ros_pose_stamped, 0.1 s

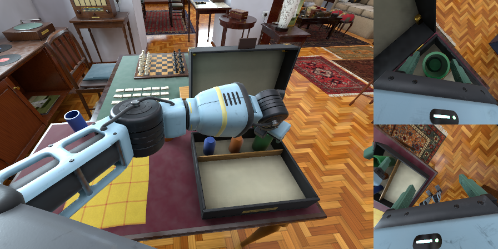R 440 -349 1055, 15 -7 -99, -34 -94 1, 110. L 625 -160 895, 45 -31 -84, -56 -83 0, 76. Base. Head 15 46. Camera 185 21 1327, 67 18 -72, 26 -97 0
right_pose: {position: {x: 0.4397, y: -0.3486, z: 1.0550}, orientation: {x: 0.982, y: -0.169, z: 0.081, w: 0.020}}
right_gripper: {position: 0.1100}
left_pose: {position: {x: 0.6251, y: -0.1599, z: 0.8945}, orientation: {x: 0.917, y: -0.282, z: 0.270, w: 0.084}}
left_gripper: {position: 0.0764}
base: {forward: 0.0000, left: 0.0000, turn_left: 0.000}
head: {pan: 0.260, tilt: 0.802}

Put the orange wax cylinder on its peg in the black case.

right_pose: {position: {x: 0.4398, y: -0.3485, z: 1.0551}, orientation: {x: 0.982, y: -0.169, z: 0.081, w: 0.020}}
left_pose: {position: {x: 0.6172, y: -0.1541, z: 0.9103}, orientation: {x: 0.917, y: -0.282, z: 0.269, w: 0.084}}
base: {forward: 0.0001, left: 0.0000, turn_left: 0.000}
